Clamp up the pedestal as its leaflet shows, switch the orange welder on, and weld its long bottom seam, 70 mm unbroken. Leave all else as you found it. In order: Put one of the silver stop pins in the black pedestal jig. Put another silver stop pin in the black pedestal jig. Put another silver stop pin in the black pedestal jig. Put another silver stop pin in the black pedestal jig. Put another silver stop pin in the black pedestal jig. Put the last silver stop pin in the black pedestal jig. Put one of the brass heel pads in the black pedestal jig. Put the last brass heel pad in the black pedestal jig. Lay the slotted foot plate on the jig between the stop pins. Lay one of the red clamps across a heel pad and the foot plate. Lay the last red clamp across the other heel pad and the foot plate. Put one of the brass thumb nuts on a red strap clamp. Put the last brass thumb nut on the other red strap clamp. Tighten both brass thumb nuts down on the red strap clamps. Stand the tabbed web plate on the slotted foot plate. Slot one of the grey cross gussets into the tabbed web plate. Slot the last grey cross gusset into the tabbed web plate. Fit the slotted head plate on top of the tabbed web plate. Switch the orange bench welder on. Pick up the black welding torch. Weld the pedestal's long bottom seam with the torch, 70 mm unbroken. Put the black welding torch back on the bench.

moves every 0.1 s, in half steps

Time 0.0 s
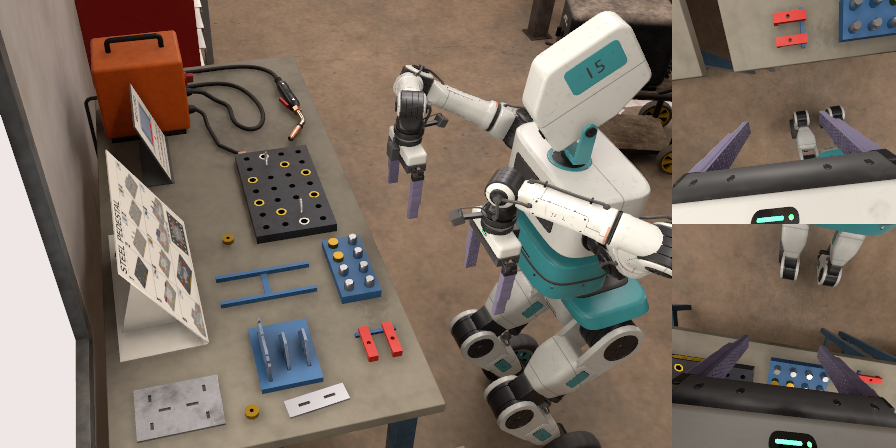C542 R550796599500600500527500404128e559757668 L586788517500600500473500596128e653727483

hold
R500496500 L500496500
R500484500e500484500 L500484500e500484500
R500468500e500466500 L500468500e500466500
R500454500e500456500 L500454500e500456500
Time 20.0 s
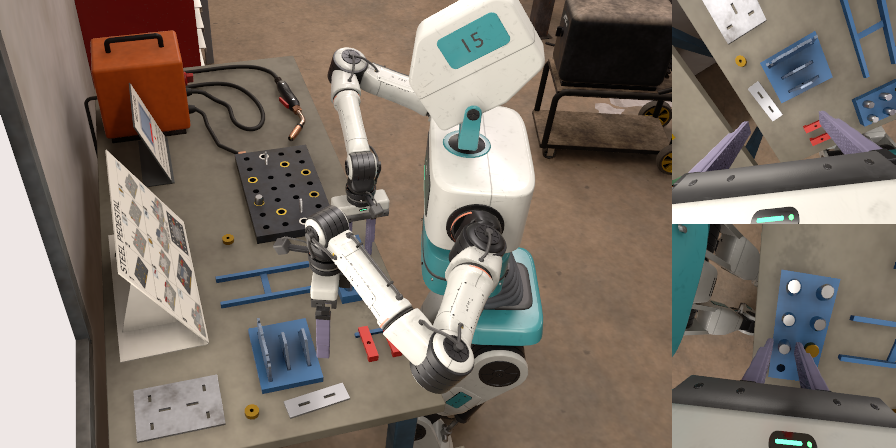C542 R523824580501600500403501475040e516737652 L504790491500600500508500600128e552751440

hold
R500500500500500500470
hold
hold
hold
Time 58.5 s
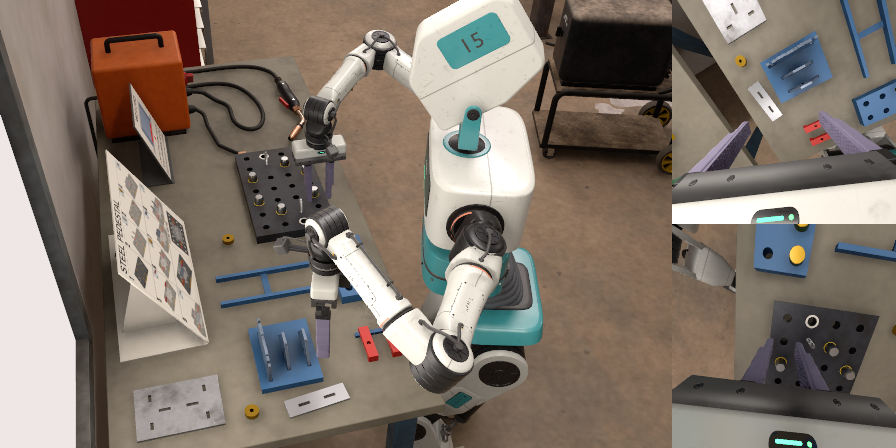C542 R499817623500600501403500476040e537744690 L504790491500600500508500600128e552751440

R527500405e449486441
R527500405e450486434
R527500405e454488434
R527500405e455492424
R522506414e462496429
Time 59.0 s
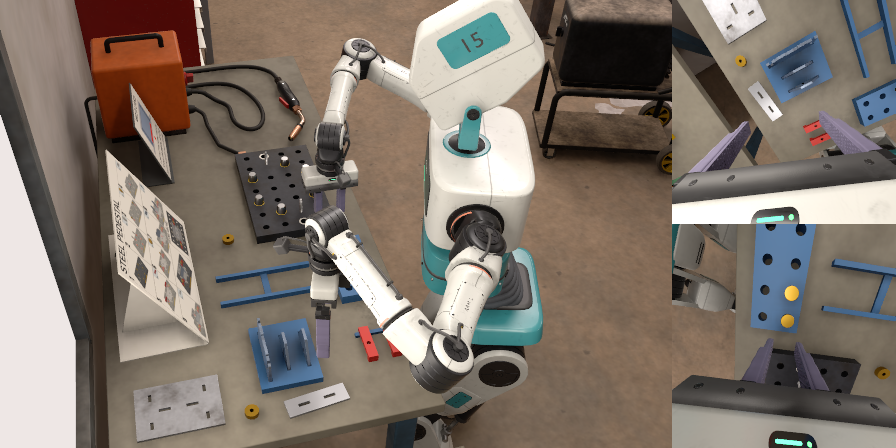C542 R506817597500600501403500475040e523741671 L504790491500600500508500600128e552751440

R519518431
R512528456
R505534481
R501528496
R500514502
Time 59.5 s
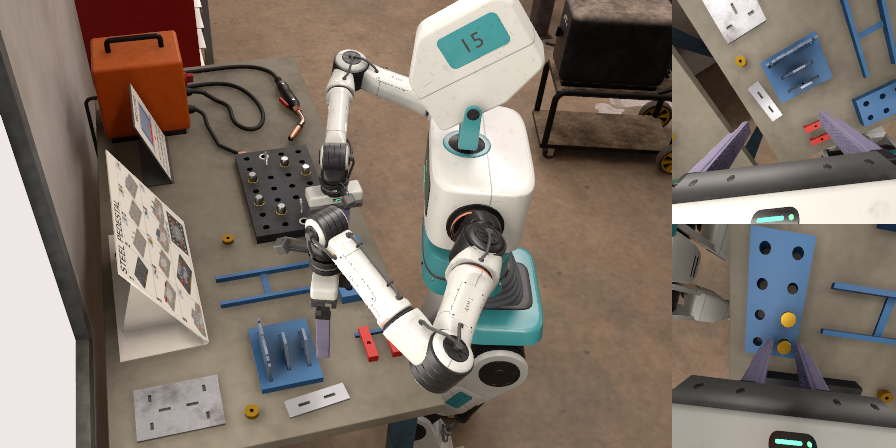C542 R508824589500600500403500476040e517744662 L504790491500600500508500600128e552751440

hold
R500500500
hold
R500500500500500500472
hold
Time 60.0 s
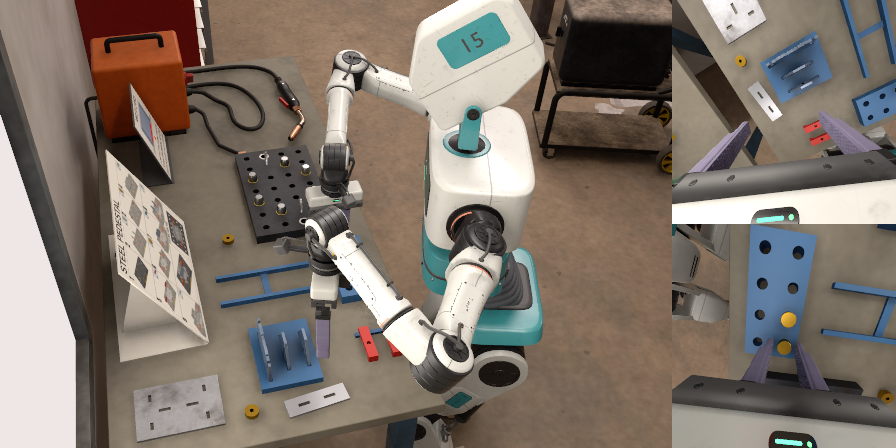C542 R508825589500600500403500476040e517744662 L504790491500600500508500600128e552751440

hold
hold
hold
hold
R497482505
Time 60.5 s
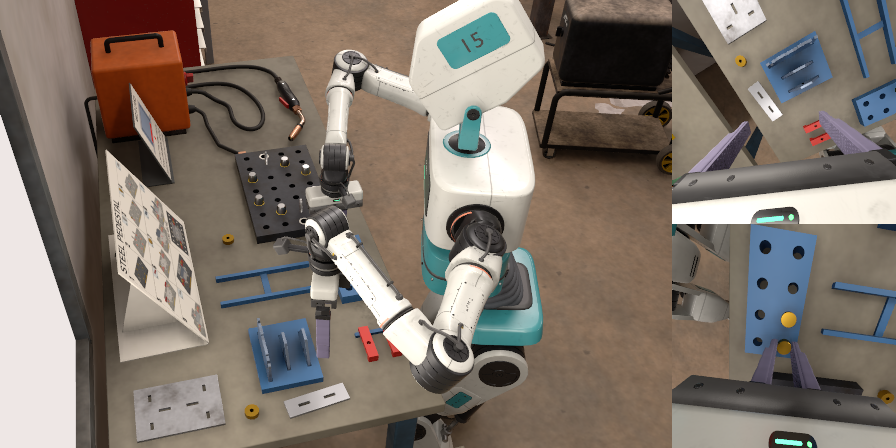C542 R508824589500600500403500475025e517744662 L504790491500600500508500600128e552751440

R491452509
R476442528
R451460555
R439480569
R436492574
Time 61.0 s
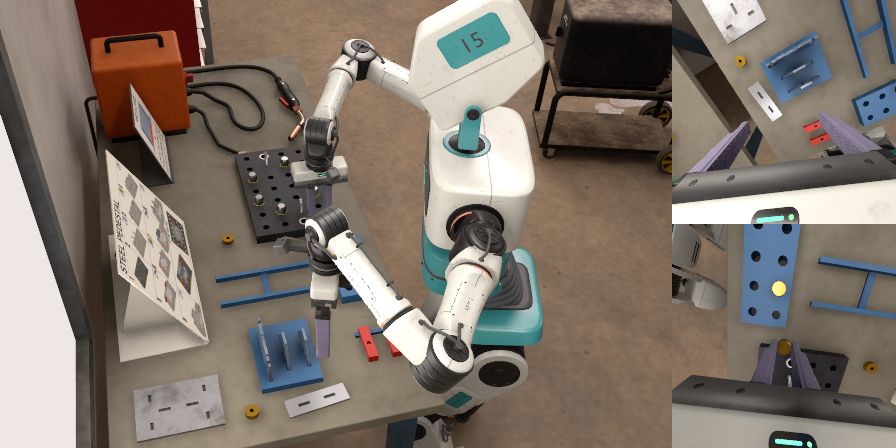C542 R498814601500600500403500475025e522741671 L504790491500600500508500600128e552751440

R443502567
R455514551
R472516532
R490510514
R498502502
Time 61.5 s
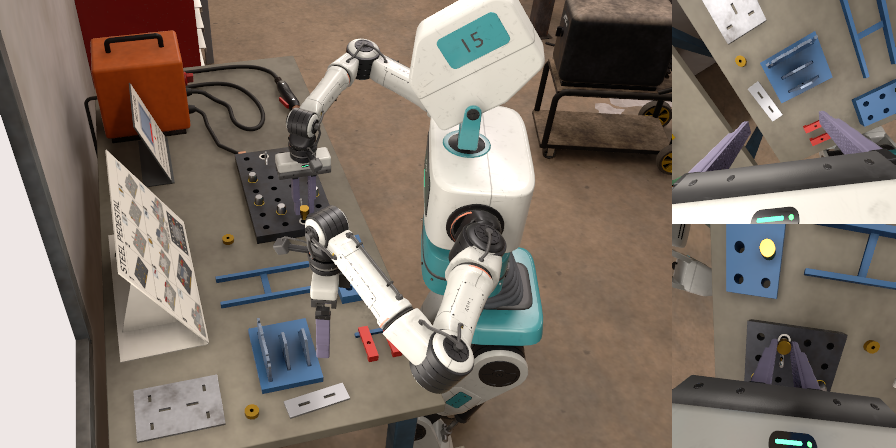C542 R489817611500600500403500475025e525744677 L504790491500600500508500600128e552751440

hold
hold
hold
R500508500e500496498
R500516500
